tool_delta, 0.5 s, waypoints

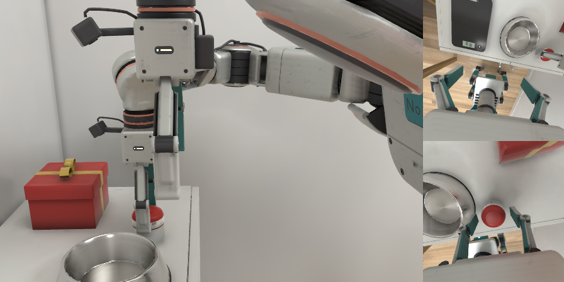R -129 366 704, 0 100 0, -3 0 100, 86. L -49 181 455, 0 100 0, -3 0 100, 144. Camera 422, 0 30 95, 100 1 0

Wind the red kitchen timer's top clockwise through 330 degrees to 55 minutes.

R500500502500500500465 L500500500
